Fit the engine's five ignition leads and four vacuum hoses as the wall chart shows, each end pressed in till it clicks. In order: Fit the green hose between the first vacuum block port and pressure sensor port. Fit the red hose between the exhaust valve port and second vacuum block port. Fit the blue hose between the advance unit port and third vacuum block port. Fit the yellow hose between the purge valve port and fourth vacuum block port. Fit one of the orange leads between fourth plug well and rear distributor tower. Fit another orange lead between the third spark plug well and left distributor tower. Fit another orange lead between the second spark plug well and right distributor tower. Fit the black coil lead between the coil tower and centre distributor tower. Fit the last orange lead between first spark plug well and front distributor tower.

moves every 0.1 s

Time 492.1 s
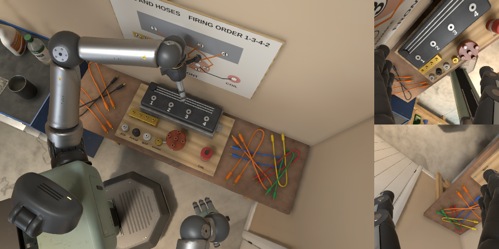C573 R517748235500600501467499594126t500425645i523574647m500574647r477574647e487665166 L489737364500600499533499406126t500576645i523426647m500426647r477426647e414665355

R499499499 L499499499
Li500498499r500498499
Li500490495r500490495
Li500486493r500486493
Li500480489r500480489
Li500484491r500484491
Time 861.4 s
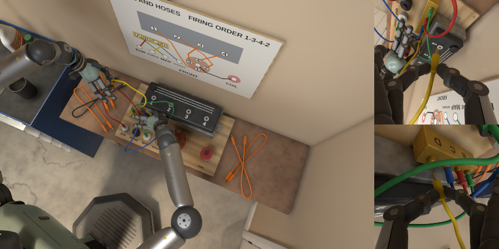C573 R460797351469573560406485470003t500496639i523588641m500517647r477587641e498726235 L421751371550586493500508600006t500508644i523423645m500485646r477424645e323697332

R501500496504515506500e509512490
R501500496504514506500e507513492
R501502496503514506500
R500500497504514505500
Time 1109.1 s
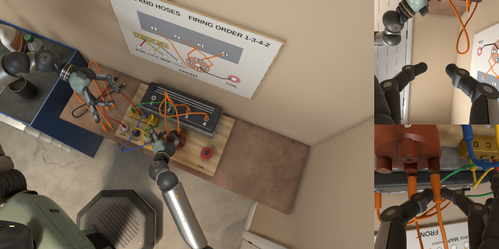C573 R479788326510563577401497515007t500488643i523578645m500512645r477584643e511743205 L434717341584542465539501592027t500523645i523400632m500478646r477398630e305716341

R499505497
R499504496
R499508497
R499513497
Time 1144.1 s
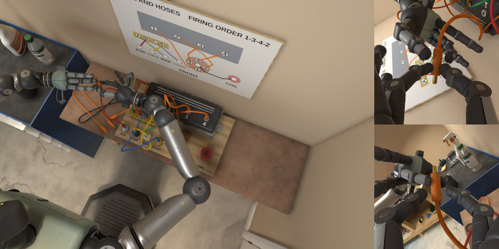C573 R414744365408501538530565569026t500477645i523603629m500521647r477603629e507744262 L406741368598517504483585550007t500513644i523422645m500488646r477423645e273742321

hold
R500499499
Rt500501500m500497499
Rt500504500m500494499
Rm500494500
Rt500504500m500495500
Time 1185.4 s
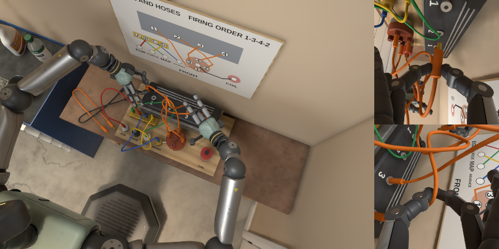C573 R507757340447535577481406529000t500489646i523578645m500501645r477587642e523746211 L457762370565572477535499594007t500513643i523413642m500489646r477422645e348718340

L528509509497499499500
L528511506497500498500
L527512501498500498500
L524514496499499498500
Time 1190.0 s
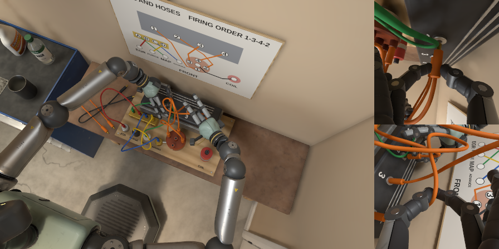C573 R506757340447534577481406529000t500489646i523578645m500501645r477587641e523746211 L479783363566569472534506594007t500513643i523413642m500488646r477422645e378727327

hold
hold
L495499494500501500500
L493499490500502500500
L491500485500503500500
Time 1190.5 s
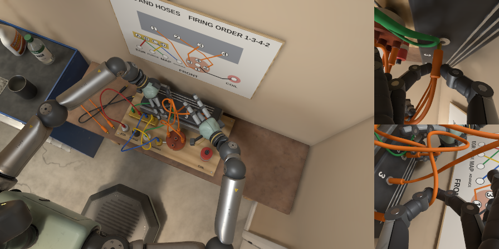C573 R507757340447534577481406529000t500489646i523578645m500501645r477587641e523746211 L479783362566569470536506593007t500513643i523413642m500488646r477422645e376727328

L490500481500505500500
L490501478500507500500
L491501476500508500500
L491501476500508500500
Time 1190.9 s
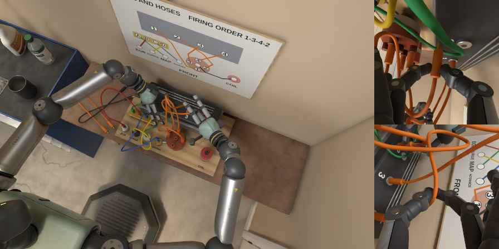C573 R507757340447534577481406529000t500489646i523578645m500501645r477587641e524746211 L476784353562570464545505589007t500513643i523413642m500488646r477422645e370729332

L490501478500507500500
L492504483
L494507489499502499500
L496510494
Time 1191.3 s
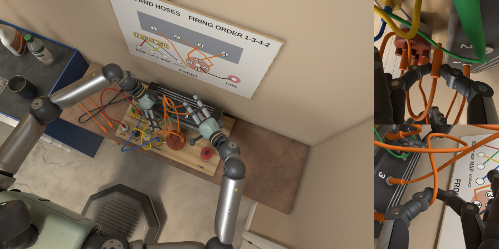C573 R506757340447534577481406529000t500489646i523578645m500501645r477587641e524746211 L474787348561569460550506586007t500513643i523413642m500488646r477422645e366733334

L497511497500500500500
L497507498
L497501498
hold
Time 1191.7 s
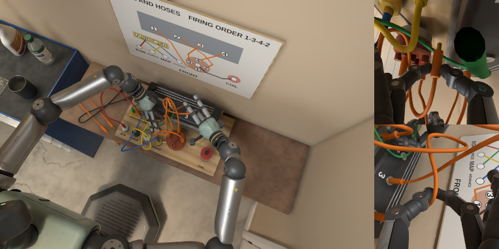C573 R507757340447534577481406529000t500489646i523578645m500501645r477587641e524746211 L473790347560569461550506586007t500513643i523413642m500488646r477422645e366734334

hold
hold
hold
L496498497
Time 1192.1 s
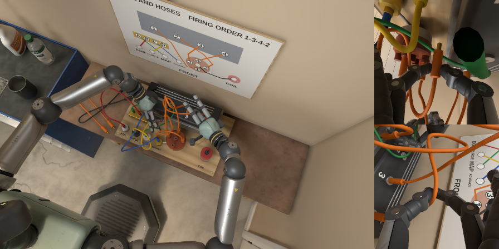C573 R507757340447534577481406529000t500489646i523578645m500501645r477587641e524746211 L473790347560569461550506587007t500513643i523413642m500488646r477422645e366734334

hold
hold
hold
hold
L497494498
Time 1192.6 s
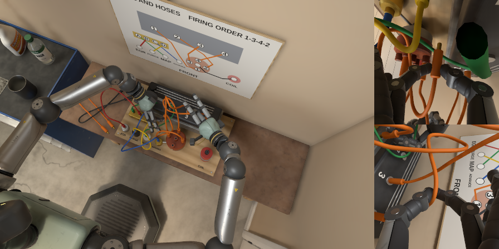C573 R507757340447534577481406529000t500489646i523578645m500501645r477587641e524746211 L473790347560569461550506587007t500513643i523413642m500488646r477422646e365735334

L496489499
L494484501500499499500
L494483503500498499500
L494489511500496500500
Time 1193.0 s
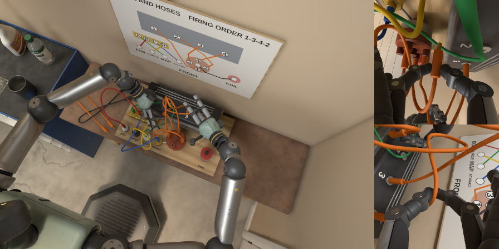C573 R507757340447534577481406529000t500489646i523578645m500501645r477587641e524746211 L472784349561569462548505587007t500513643i523413642m500488646r477423646e363733335

L496495519500494500500
L498499523500493500500
L500501522500493500500
L501501519500493500500
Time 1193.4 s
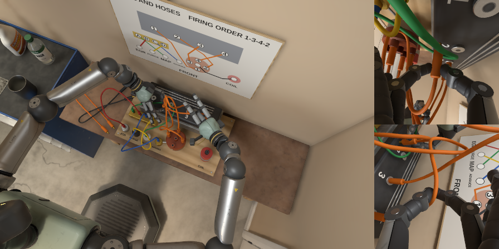C573 R507757340447534577481406529000t500489646i523578645m500501645r477587641e523746211 L472784358564569467540506591007t500513643i523413642m500488646r477423646e365731334

L502500516500493500500
L503500514
L504499511
L502496506501499499500
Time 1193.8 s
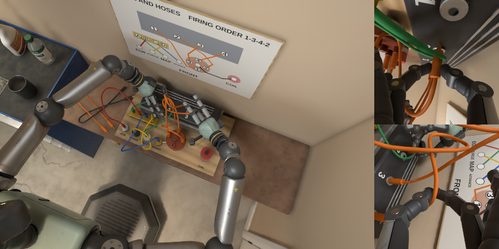C573 R506757340447535577481406529000t500489646i523578645m500501645r477587641e524746211 L475785366566569471535507594007t500512643i523413642m500488646r477423646e375728330

hold
hold
hold
L496499497
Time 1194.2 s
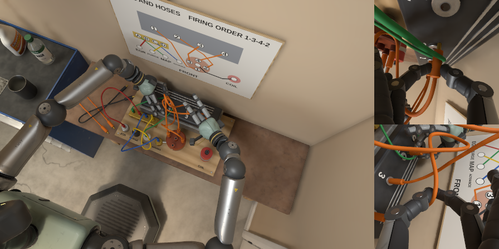C573 R506757340447535577481406529000t500489646i523578645m500501645r477587641e524746211 L475784367567569472534506594007t500512643i523413642m500488646r477423646e375727329

hold
L496499495
hold
hold
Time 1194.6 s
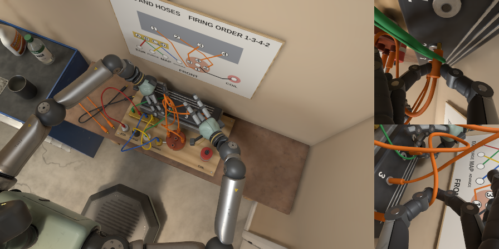C573 R507757340447534577481406529000t500489646i523578645m500501645r477587641e523746211 L475784366567569472534506594007t500512643i523413642m500488646r477423646e374728330

hold
hold
L498497495
L500495495499500500500
L501495495
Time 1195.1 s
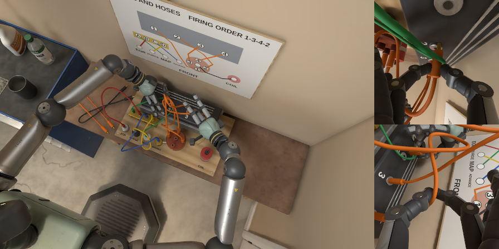C573 R506757340447534577481406529000t500489646i523578645m500501645r477587641e523746211 L475784366566569471534507594007t500512643i523413642m500488646r477423646e376727329

L502496494
L503497492e511500493
L502498491
L501499492
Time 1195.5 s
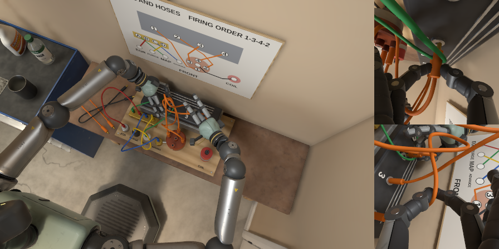C573 R507757340447534577481406529000t500489646i523578645m500501645r477587641e523746211 L478783364566569471534507594007t500512643i523413642m500488646r477423646e379727327

L500499493
L499498494
hold
hold
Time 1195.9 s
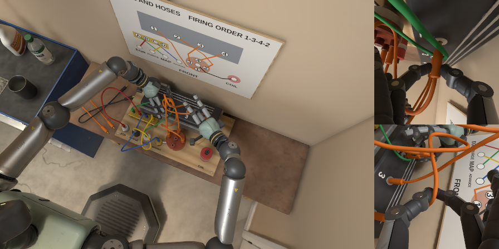C573 R507757340447534577481406529000t500489646i523578645m500501645r477587641e524746211 L479783363566569471534507594007t500512643i523413642m500488646r477423646e379727327

hold
L497499497
L497500497
L497501497
L497502497
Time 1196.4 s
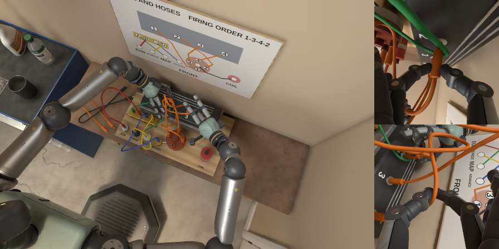C573 R507757340447534577481406529000t500489646i523578645m500501645r477587641e523746211 L479784363566569471534507594007t500512643i523413642m500488646r477423646e380727326

L496502497
L496502497
hold
hold
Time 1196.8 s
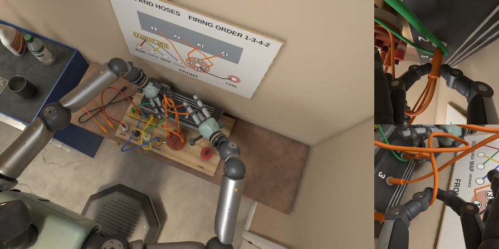C573 R507757340447534577481406529000t500489646i523578645m500501645r477587641e523746211 L479785363566569471534507594007t500512643i523413642m500488646r477423646e380727326

hold
L496502497
L496504497
L496508497
L496512497
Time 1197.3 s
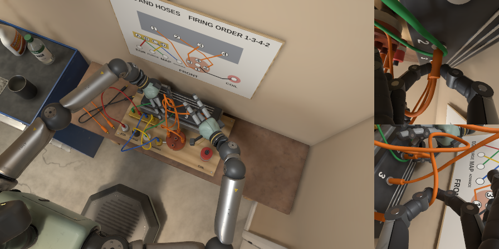C573 R506757340447534577481406529000t500489646i523578645m500501645r477587641e523746211 L480786363567569471534506594007t500512642i523413642m500488646r477423646e380728326

L495513497
L495515497
L495512497
hold
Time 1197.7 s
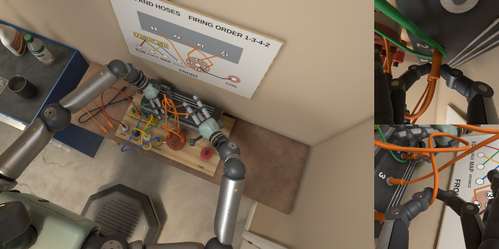C573 R506757340447534577481406529000t500488646i523578645m500501645r477587641e523746211 L479788363567568471534506594007t500512642i523413642m500488646r477423646e380730326

L496512497
L496511497
L496507497
L497503496
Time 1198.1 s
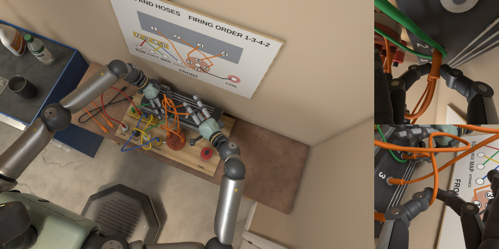C573 R506757340447534577481406529000t500488646i523578645m500501645r477587641e523746211 L479788364567568471534506594007t500512642i523413642m500488646r477423646e380729326

L497502496
hold
L497502497500500500500
hold
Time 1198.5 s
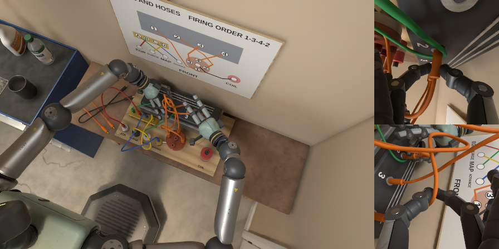C573 R506757340447534577481406529000t500488646i523578645m500501645r477587641e523746211 L479788364567569471534507594007t500512642i523413642m500488646r477423646e380729326

hold
Rt500514494m500487493r500503498 Lt500472483m500546466
Rt500508495i500506497m500495496r500504497 Lt500490495i500499500m500519492
Rt500497498i500514492m500509500r500508494 Lt500501500m500501500
Rt500490499i500519489m500519501r500514490 Lm500501500
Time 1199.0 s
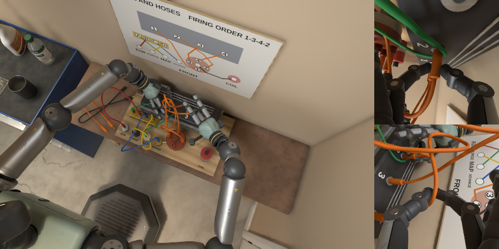C573 R506756340447534577481406529000t500487646i523583642m500502645r477588641e523746211 L479788364567569471534507594009t500513642i523413642m500486646r477423646e380729326

Rt500490499m500520502 Lm500500499
Rt500491499i500511492 L497502496t500500499m500500499
Rt500494499i500507494m500507501r500507494 Lt500502500m500498500
Rm500502500 Lt500506501i500495497m500494500r500492496
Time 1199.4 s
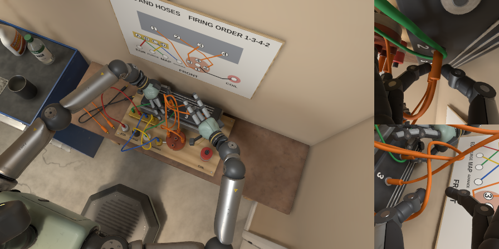C573 R506756340447534578481406528027t500476645i523599632m500521647r477599632e524746211 L479788363567569471534507594013t500515642i523413641m500485646r477423646e380729326

Rr500504497 L497500497t500509502i500490493m500493500r500486492
Lt500510502i500490493m500495500r500484491
Rt500502500 L496498498t500505502i500490492r500486491
Rt500503500 L491495500t500501501i500495496r500488491
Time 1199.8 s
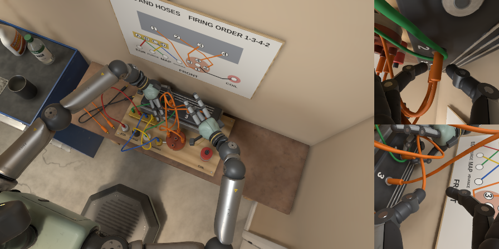C573 R506756340447534578481406528029t500474645i523602629m500521647r477602629e524746211 L479788363567569471534507594027t500524644i523403634m500479646r477406636e380730326

L485492503i500495496r500494495
L479487505i500497497r500493494
L476483507
L478479506i500497497r500496496
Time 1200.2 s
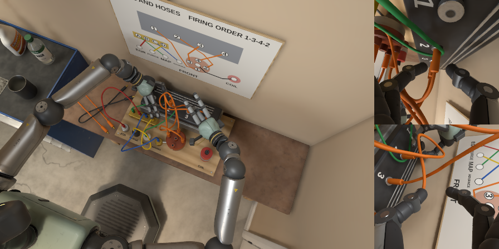C573 R506756340447534577481406529026t500477644i523602629m500521647r477603629e524746211 L472783367567569471534506594026t500523645i523400632m500479646r477400631e371728331

R499500500 L483477504r500498498
R501504503 L485474503i500497497
R503509507 L484472503i500496496
R505515509 L482472504i500497497e488483504
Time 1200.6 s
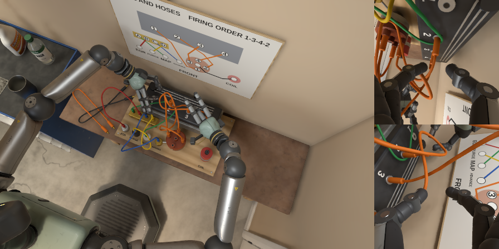C573 R507758342447534578481406528026t500477644i523602629m500521647r477603629e523747213 L466773369567569471534506594026t500523645i523401632m500479646r477398629e366723334

R506521509 L481472504i500497498e484482505
R508525505 L480472503
R509525500 L480472502i500496497
R511513492 L480473501i500498498e486483502
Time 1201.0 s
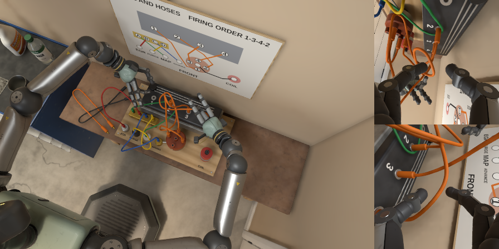C573 R511769344447534577481406528026t500477644i523602629m500521647r477603629e522750216 L458761372567569471534506594026t500523645i523398630m500479646r477398629e358716336

R514499484 L480474501e485483502
R514490477 L480477501e487485501
R511488473 L485483499i500498498e492487499
R510486473 L491490499
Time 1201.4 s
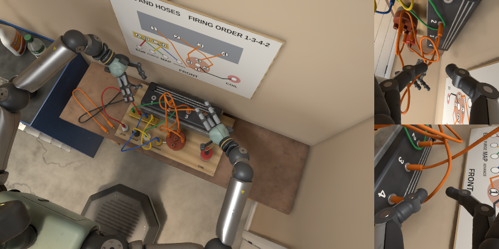C573 R517767336447534578481406528026t500477644i523602629m500521647r477603629e523747208 L451751373567569471534506594026t500523645i523400631m500479646r477398629e350709337

R508484476
R506482478
R504480479
R502481482
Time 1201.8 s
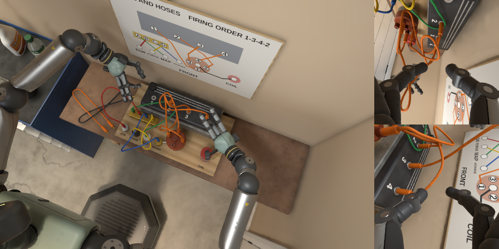C573 R521759326447534578481406528026t500477644i523602629m500521647r477603629e524741200 L451751373566569471534507594026t500523645i523399631m500479646r477398629e350708337

R501484486
R500491492
hold
R499499499
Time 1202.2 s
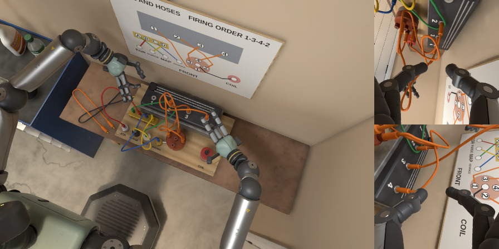C573 R522755322447534578481406528026t500477644i523602629m500521647r477603629e524739197 L450751373567569471534507594026t500523645i523399631m500479646r477398629e350708337

hold
hold
hold
L498499499
R498499499 L499499500
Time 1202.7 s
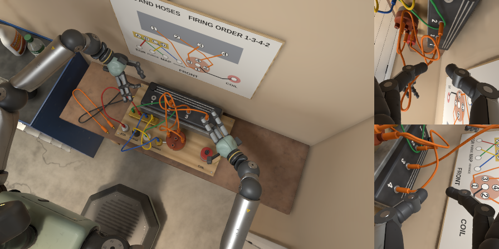C573 R522755322447534578481406528026t500477644i523602629m500521647r477603629e524739197 L450751373567569471534507594026t500523645i523399631m500479646r477398629e350708337

L499499500
hold
hold
L490500502499491505500
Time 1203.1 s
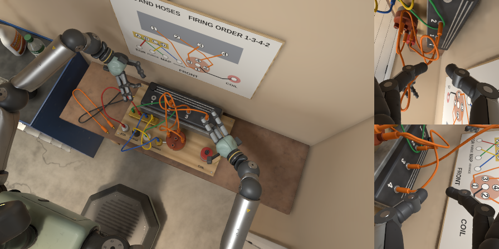C573 R522755322447534578481406528026t500477644i523602629m500521647r477603629e524739197 L451751373566569471534507594026t500523645i523399631m500479646r477398629e350708337

L480500507498483511500
L472501511498480513500e483491501
L470502512498479513500e484488500
L470505513498479513500e489487498
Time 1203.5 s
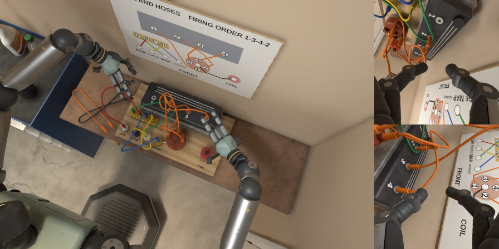C573 R522755322447534578481406528026t500477644i523602629m500521647r477603629e524739197 L441752378559580487505513599026t500523645i523399631m500479646r477398629e342705338

L471507515498480513500e495485496
L471511516497480513500e501486495
L471513515497480513500e504486494
L472518514498480513500e508489495
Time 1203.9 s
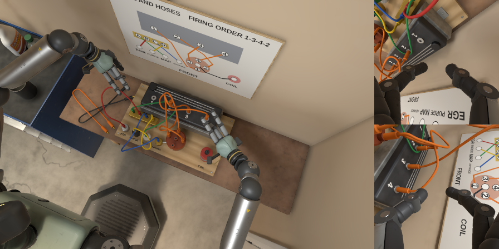C573 R522755322447534578481406528026t500477644i523602629m500521647r477603629e524739197 L428757385545589499472515595026t500523645i523399631m500479646r477398629e340699336

L474522515498479513500e513493495
L478526513498479513500e521498496
L481527511498479514500e529502495
L485530509498480514500e536505494
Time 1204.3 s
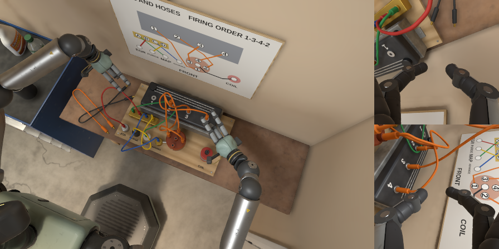C573 R522755322447534578481406528026t500477644i523602629m500521647r477603629e524739197 L419768392525597507442509581026t500523645i523399631m500479646r477398629e346697335

L489532508498481512500e538512494
L491534506500488508500
L491535505
L492537503
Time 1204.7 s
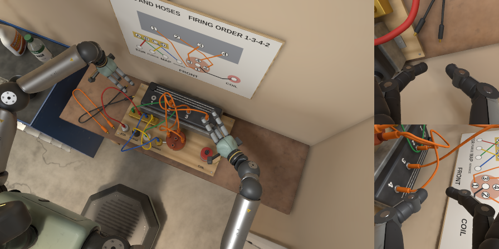C573 R522756322447534578481406528026t500477644i523602629m500521647r477603629e524739197 L415783395511599509428502569026t500523645i523399631m500479646r477398629e354703335

L495536501
L498536499
L499535499
L500530499
